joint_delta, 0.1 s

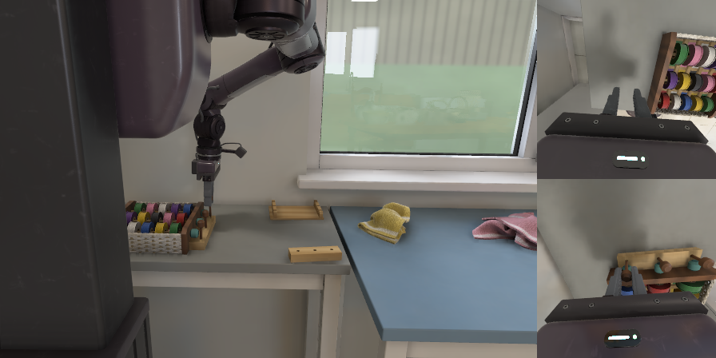R joints 82 17 -110 74 -64 -1 59, 518 -64 74, 1 4 -100, -100 1 -1, 16. L joints 104 50 -126 106 -64 2 -37, 453 255 146, 0 0 -100, -1 -100 0, 24. Torso joints 797. Camera -468 -228 411, 96 0 -27, 0 -100 1

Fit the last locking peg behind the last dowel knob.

R496498499497503499499484
